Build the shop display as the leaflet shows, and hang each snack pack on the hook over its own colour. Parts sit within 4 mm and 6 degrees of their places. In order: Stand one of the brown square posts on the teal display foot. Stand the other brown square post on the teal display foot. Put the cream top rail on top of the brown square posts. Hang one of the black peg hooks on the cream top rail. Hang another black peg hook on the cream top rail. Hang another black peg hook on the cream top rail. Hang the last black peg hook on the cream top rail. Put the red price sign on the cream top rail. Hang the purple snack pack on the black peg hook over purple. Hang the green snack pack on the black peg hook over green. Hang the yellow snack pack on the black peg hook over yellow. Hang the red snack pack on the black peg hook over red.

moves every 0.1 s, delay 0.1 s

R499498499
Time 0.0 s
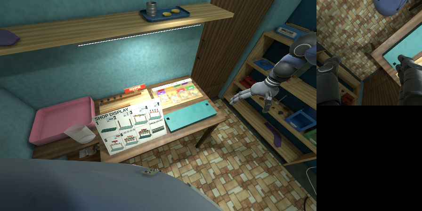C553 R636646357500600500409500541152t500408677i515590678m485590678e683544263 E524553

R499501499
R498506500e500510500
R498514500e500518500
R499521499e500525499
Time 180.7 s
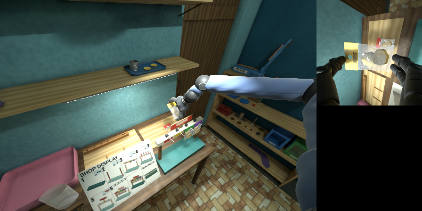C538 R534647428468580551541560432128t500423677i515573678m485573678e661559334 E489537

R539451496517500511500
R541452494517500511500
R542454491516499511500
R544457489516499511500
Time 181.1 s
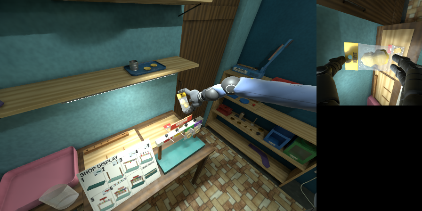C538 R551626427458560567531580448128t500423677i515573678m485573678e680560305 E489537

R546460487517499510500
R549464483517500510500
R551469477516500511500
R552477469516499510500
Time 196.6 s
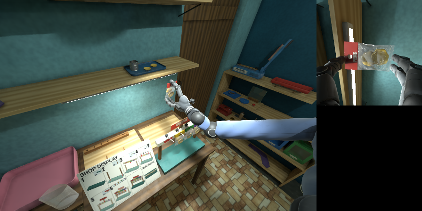C538 R523604419448479583487598517128t500422677i515572678m485572678e667589320 E489537

R539500453e525498462
R537515452502500501500e527492458
R534526452499500499500e524491459
R530532453497500498500e520491462
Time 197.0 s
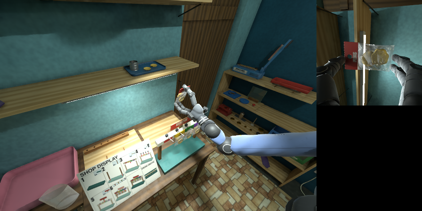C538 R539608400449475582485597520128t500422677i515572678m485572678e677585304 E489537

R525538454496500497500e517491467
R521541454495500496500
R516543453495500496500
R512544453494500495500
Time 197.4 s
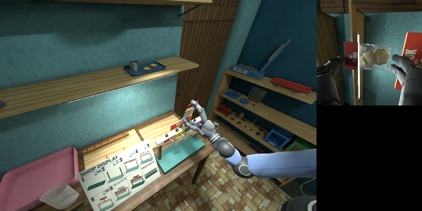C538 R549625381448484584490599513128t500422677i515572678m485572678e683583292 E489537

R507546452494500495500
R502546453493500495500
R496546453493500495500
R489545453494500496500e494524504
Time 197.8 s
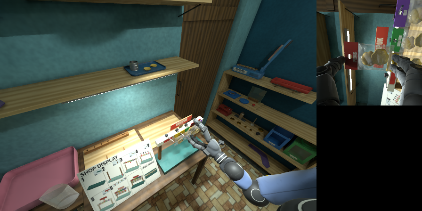C537 R550644362448496585497600503128t500422677i515572678m485572678e684588288 E489537

R481544454495499496500
R473543458495499496500
R463539466496500497500
R457531478497500498500
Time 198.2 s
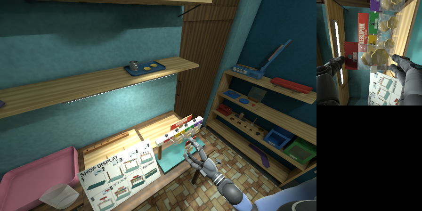C537 R540662345447504585502600497128t500422677i515572678m485572678e676607293 E489537

R457520497e474546512
R462511512e481534505
R473505518e490519499
R485501516
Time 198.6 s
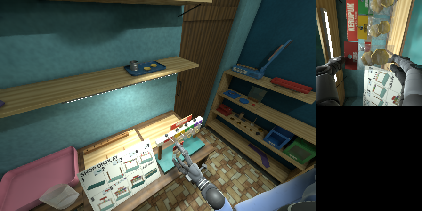C538 R525668348447505585502600495128t500422677i515572678m485572678e667624296 E489537

R493499510
R497499504
R498499501
hold
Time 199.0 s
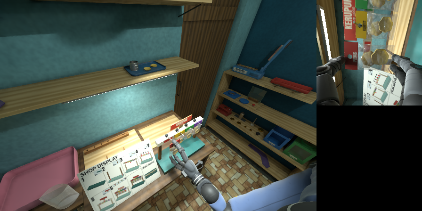C538 R523669351447506585503600495128t500422677i515572678m485572678e665625297 E489537

hold
R499500499
R497502504501501499500
R494504509502502499500
R492504511
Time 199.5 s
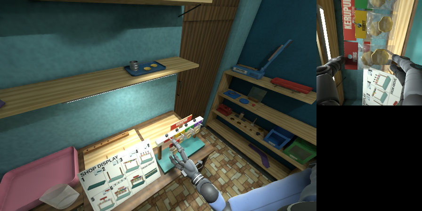C537 R522670353448505585503600496128t500422677i515572678m485572678e664627298 E489537

R491504512
R492504512
R492504512
R492505511
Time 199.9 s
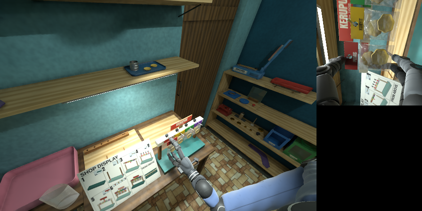C538 R519672358449504586503600497128t500422677i515572678m485572678e661629301 E489537

R493506509
R496503505
hold
hold
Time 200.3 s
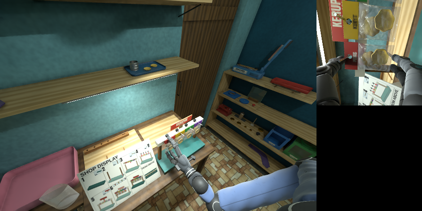C538 R517674362449505586503600497128t500422677i515572678m485572678e659630302 E489537

hold
hold
hold
Rt500507501i500494501
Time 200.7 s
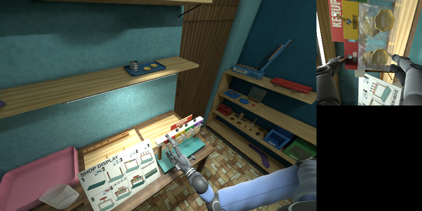C538 R517674362449505586503600496128t500422677i515572678m485572678e659630302 E489537

Rt500503500i500498500m500497500
Rt500499500i500501500m500501500
Rt500498500i500502500m500502500
Rt500497500i500503500m500503500
Rt500496500i500504500m500504500
